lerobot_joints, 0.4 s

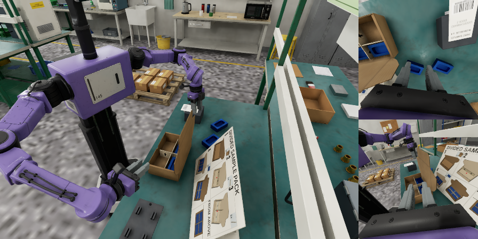R joints 91 54 71 75 20 -87 101, 548 -180 256, -12 96 -26, 99 13 0, 22. L joints 63 73 117 117 -67 -108 74, 466 309 187, 12 -1 -99, 5 100 0, 39. Torso joints 798. Base. Camera 916 -433 820, -48 61 -63, 79 61 0
{"right_j1.pos": 90.8, "right_j2.pos": 53.9, "right_j3.pos": 71.5, "right_j4.pos": 75.2, "right_j5.pos": 19.7, "right_j6.pos": -87.3, "right_j7.pos": 101.5, "right_grip.pos": 23, "left_j1.pos": 62.6, "left_j2.pos": 72.6, "left_j3.pos": 116.8, "left_j4.pos": 117.2, "left_j5.pos": -66.6, "left_j6.pos": -107.8, "left_j7.pos": 73.8, "left_grip.pos": 42, "t1.pos": 797.6, "forward.pos": 0.0, "left.pos": 0.0, "turn_left.pos": 0.0}

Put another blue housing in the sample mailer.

{"right_j1.pos": 90.7, "right_j2.pos": 53.8, "right_j3.pos": 71.5, "right_j4.pos": 75.1, "right_j5.pos": 19.7, "right_j6.pos": -87.3, "right_j7.pos": 101.4, "right_grip.pos": 23, "left_j1.pos": 55.3, "left_j2.pos": 69.7, "left_j3.pos": 119.0, "left_j4.pos": 93.5, "left_j5.pos": -73.9, "left_j6.pos": -95.8, "left_j7.pos": 38.9, "left_grip.pos": 42, "t1.pos": 798.0, "forward.pos": -0.1, "left.pos": 0.0, "turn_left.pos": 0.0}
